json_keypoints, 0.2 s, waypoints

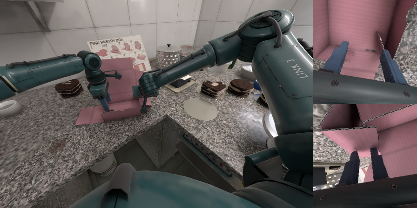R 553 -69 77, 70 5 -71, 3 99 10, 21. L 540 112 72, 0 -1 -100, -100 7 0, 57. Base. Head -15 42. Camera 101 -21 413, 72 -19 -66, -26 -97 0
{"right": {"points": [468.9, -74.7, 163.2, 552.0, -89.6, 75.5, 553.3, -48.5, 79.5]}, "left": {"points": [539.8, 112.7, 191.9, 501.7, 114.5, 71.7, 578.8, 109.3, 72.0]}, "base": [0.0, 0.0, 0.000], "head": [-0.264, 0.734]}

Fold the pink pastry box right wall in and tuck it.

{"right": {"points": [477.4, -77.4, 160.4, 558.0, -83.9, 70.7, 559.0, -55.9, 73.9]}, "left": {"points": [547.1, 111.9, 186.8, 508.1, 114.1, 66.9, 585.3, 108.7, 66.7]}, "base": [0.6, -0.2, 0.000], "head": [-0.266, 0.733]}
